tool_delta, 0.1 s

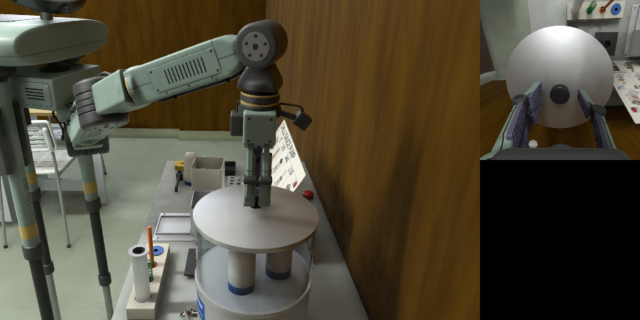R 35 331 653, 0 100 0, 2 0 100, 60. Base. Camera 670, 1 39 92, 100 -2 0

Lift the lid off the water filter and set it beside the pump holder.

R499500514500500500500 B500500500
